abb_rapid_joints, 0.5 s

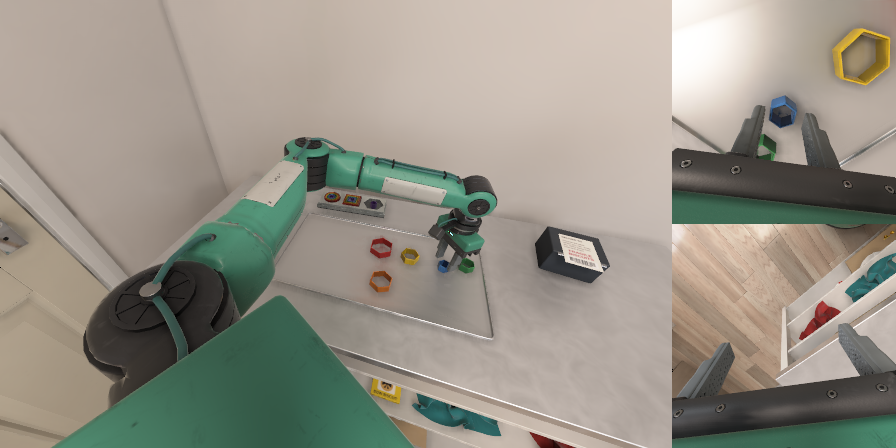R joints 146 80 -125 117 -73 104 -144, 430 -445 265, 0 0 -100, 0 100 0, 110. L joints 87 38 -94 93 87 -84 32, 627 191 40, 0 1 -100, 40 92 1, 40. Torso joints 553. Base. Head 48 41. Camera 111 62 552, 51 56 -65, 74 -67 0
T_ROB_R: MoveAbsJ [145.9,79.9,-124.6,117.0,-72.7,104.3,-143.6], vmax, fine, tool0;
T_ROB_R: g_MoveTo 110.0;
T_ROB_L: MoveAbsJ [86.7,37.9,-94.5,92.7,86.8,-84.0,31.6], vmax, fine, tool0;
T_ROB_L: g_MoveTo 39.6;
Set_torso [552.8];
Set_base [0.0,0.0,0.0];
Set_head [47.9,40.8];

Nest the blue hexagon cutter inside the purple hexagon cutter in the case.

T_ROB_L: MoveAbsJ [85.7,37.7,-94.7,92.4,86.1,-83.3,31.6], vmax, fine, tool0;
Set_base [-0.1,-0.1,0.0];
Set_head [47.8,40.8];
